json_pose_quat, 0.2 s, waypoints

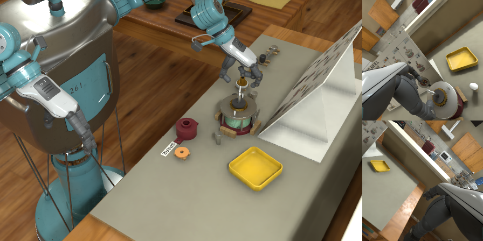R 433 -305 316, 0 0 -100, 100 0 0, 96, tips 15 -12 123, 21 106 124, 4 106 125. L 567 197 164, 0 0 -100, -98 -21 0, 37, tips 16 -11 115, 16 -83 117, 6 -44 75. Base. Camera 993 -702 944, -42 60 -68, 83 55 -3
{"right": {"position": [0.433, -0.305, 0.316], "rotation": [0.000, 0.707, 0.707, 0.000], "gripper": 0.096, "thumb": [0.015, -0.012, 0.123], "index": [0.021, 0.106, 0.124], "middle": [0.004, 0.106, 0.125]}, "left": {"position": [0.567, 0.197, 0.164], "rotation": [0.001, -0.779, 0.627, 0.000], "gripper": 0.037, "thumb": [0.016, -0.011, 0.115], "index": [0.016, -0.083, 0.117], "middle": [0.006, -0.044, 0.075]}, "base": [0.000, 0.000, 0.000]}

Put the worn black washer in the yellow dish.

{"left": {"position": [0.567, 0.197, 0.154], "gripper": 0.027, "thumb": [0.016, -0.017, 0.107], "index": [0.017, -0.075, 0.109], "middle": [0.006, -0.043, 0.075]}}
